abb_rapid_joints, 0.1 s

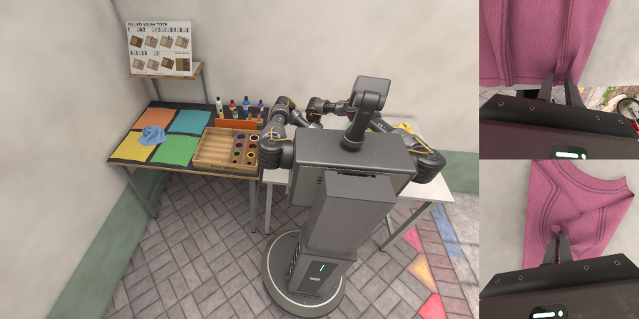R joints 88 -19 -126 46 -66 19 -47, 586 24 812, 4 -10 -99, 44 -89 10, 5. L joints 82 -1 -114 125 -57 -29 25, 288 -31 809, 0 -31 -95, -4 -95 31, 23. Torso joints 725. Base. Camera -543 241 1855, 65 15 -74, 17 -98 -6
T_ROB_R: MoveAbsJ [88.1,-19.2,-126.0,45.5,-66.5,18.5,-46.6], vmax, fine, tool0;
T_ROB_R: g_MoveTo 4.6;
T_ROB_L: MoveAbsJ [82.3,-1.0,-114.3,124.7,-57.0,-29.1,24.7], vmax, fine, tool0;
T_ROB_L: g_MoveTo 23.0;
Set_torso [724.9];
Set_base [0.0,0.0,0.0];

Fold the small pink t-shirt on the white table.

T_ROB_R: MoveAbsJ [88.2,-18.2,-124.6,46.8,-65.5,18.6,-46.7], vmax, fine, tool0;
T_ROB_R: g_MoveTo 29.6;
T_ROB_L: MoveAbsJ [84.7,-4.9,-114.8,123.8,-61.2,-25.4,30.3], vmax, fine, tool0;
T_ROB_L: g_MoveTo 28.8;
